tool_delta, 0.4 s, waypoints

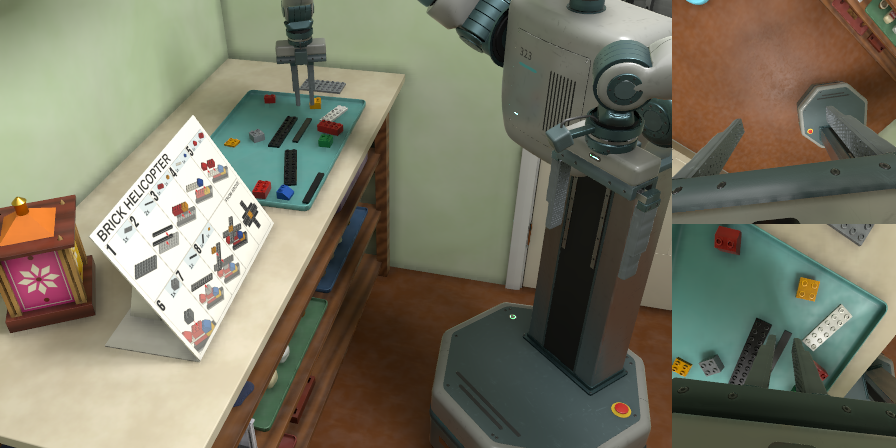R -126 888 1766, 0 100 0, 100 0 4, 26. L 332 651 809, 0 100 0, -51 0 86, 128. Base. Camera 1757, -3 60 80, 100 5 0

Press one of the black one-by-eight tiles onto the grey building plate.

R449488505499500533500 L500500500500500500500 B500500500
